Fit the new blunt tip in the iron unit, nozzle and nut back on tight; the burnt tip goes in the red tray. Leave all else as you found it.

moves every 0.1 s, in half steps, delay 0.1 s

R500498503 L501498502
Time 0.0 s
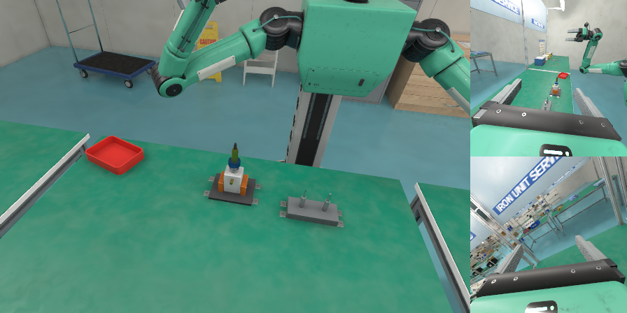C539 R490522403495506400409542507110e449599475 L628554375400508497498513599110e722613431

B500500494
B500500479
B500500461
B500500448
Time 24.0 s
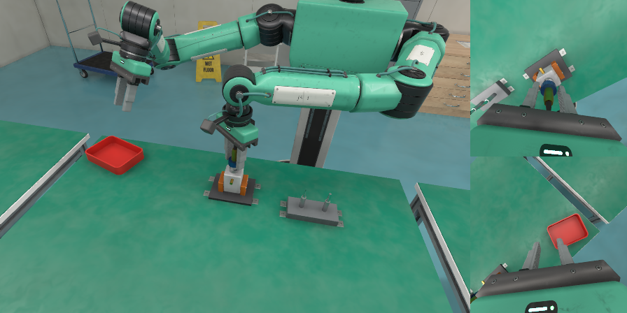C539 R430594415471591470429500570035e440591512 L506620392500600500449500586039e599567399

L504498502500532500500
L503498500
L503498500501500502485
hold
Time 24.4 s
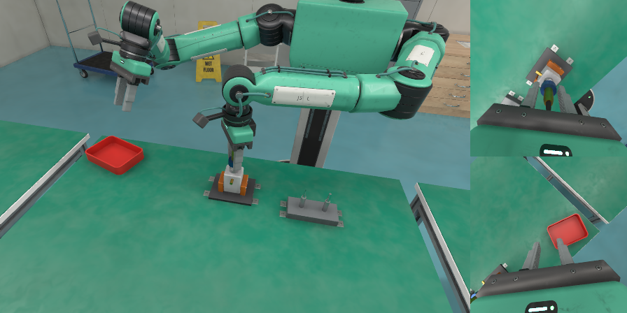C539 R430594415471591470429500570035e440591512 L506620392501600500472500596039e599567400

hold
hold
L503498503498496501500
L503498503500462500492
L503498503500420500500e495500504
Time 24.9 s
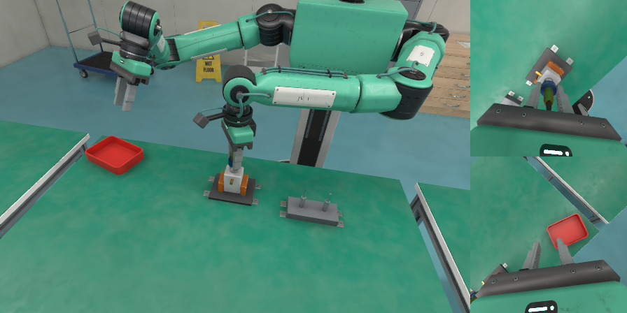C539 R430594415471591470429500570035e440591512 L506620392500600500471500596031e599568399

L503498503500396500500
L503498503500390500500
L503498503500388500500e495500504
L503498503500388500500
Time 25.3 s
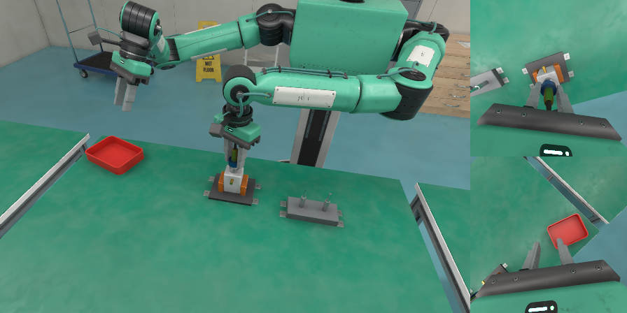C539 R430594415471591470429500570035e440591512 L506620392500600500417500556031e599568399

L503498503502388499500
L503498503501388502500
L503498503501388502500e497506503
L503498503503388500500
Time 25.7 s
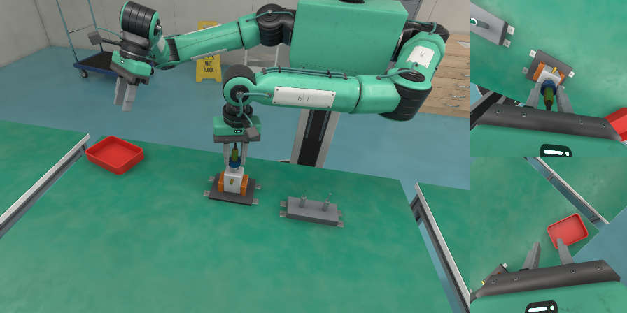C539 R430594415471591470429500570035e440591512 L506620392500600499403500477031e599569399

L503498503500388500500
L503498503500388500500e495502504
L503498503503388500500
L503498503501388502500
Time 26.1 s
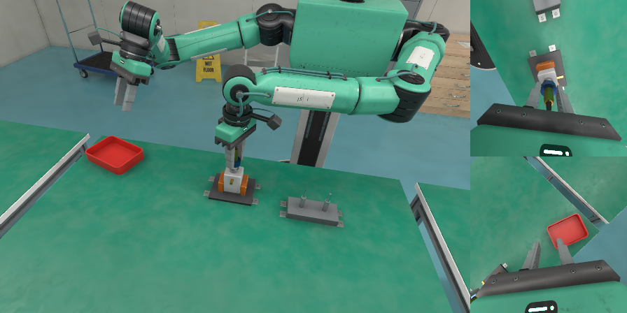C539 R430594415471591470429500570035e440591512 L506620392500600499451500413031e599569400

L503498503501388502500
L503498503503388500500e495502504
L503498503503388500500
L503498503501388502500
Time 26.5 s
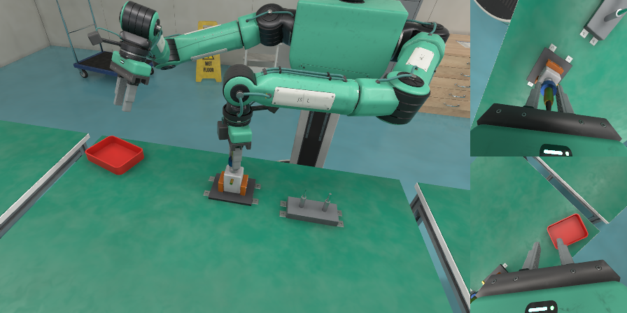C539 R430594415471591470429500570035e440591512 L506620392500600499530499405031e599570400

L503498503501388502500
L503498503501388502500
L503498503501388502500e493504504
L503498503501388502500
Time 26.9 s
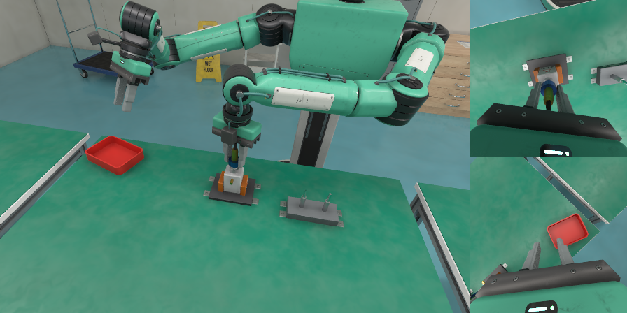C539 R430594415471591470429500570035e440591512 L506620392500600499590499457031e599572400

L503498503501388502500
L503498503501388502500
L503498503501388502500e495508504
L503498503501388502500
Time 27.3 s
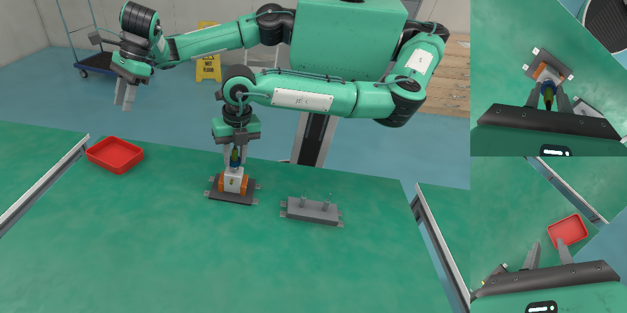C539 R430594415471591470429500570035e440590512 L506620392501600499593500537031e598573400

L503498503501388502500
L504498502501390502500e494508502
L504498502500424500500
hold
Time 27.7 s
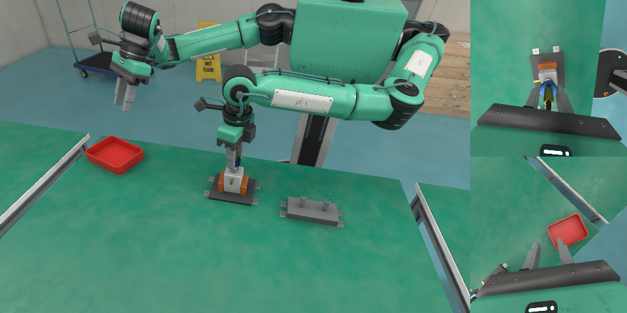C539 R430594415471591470429500570035e440590512 L506620392500600500536500593031e598575401

L503498503500494500500
hold
hold
L503498503500502500510
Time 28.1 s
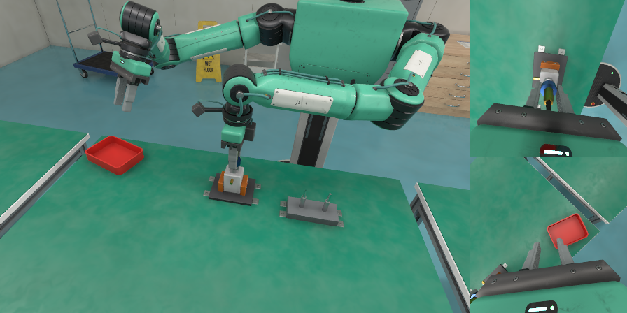C539 R430594415471591470429500570035e440590512 L506620392500600500522500597031e598575401

L504498502500502500508
hold
hold
L503498500498502501500
